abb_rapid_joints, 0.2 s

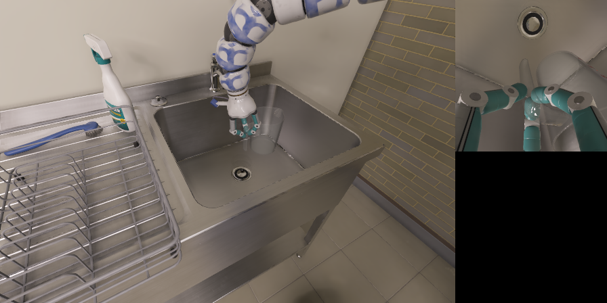R joints 22 35 -35 -7 7 -27 125, 742 49 269, -5 -25 -97, 17 -96 24, 4, tips 0 -14 144, 6 6 143, -7 5 143. Torso joints 598. Camera 270 386 704, 64 -36 -67, -47 -88 2
MoveAbsJ [21.9,35.1,-35.1,-6.9,6.6,-26.9,125.1], vmax, fine, tool0;
g_MoveTo 4.4;
Set_thumb [0.0,-13.9,144.3];
Set_index [6.0,5.6,143.0];
Set_middle [-6.6,5.4,143.1];
Set_torso [597.7];

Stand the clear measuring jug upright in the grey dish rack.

MoveAbsJ [18.6,35.2,-34.4,-4.6,4.6,-29.5,118.3], vmax, fine, tool0;
g_MoveTo 15.4;
Set_thumb [0.0,11.1,128.4];
Set_index [-9.0,-15.4,126.0];
Set_middle [10.4,-14.6,125.1];
